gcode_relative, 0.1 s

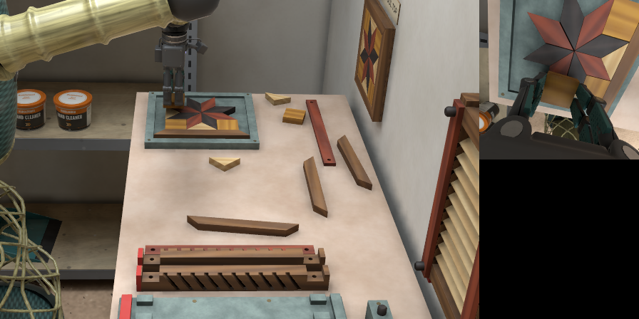R 573 181 79, -1 -1 -100, -14 -99 1, 54. Base. Camera 407 -1704 1005, 16 85 -51, 99 -16 4

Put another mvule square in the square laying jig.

G91 G1 X2.4 Y14.0 Z-2.3 A0.0 B0.0 C0.0 S50.1
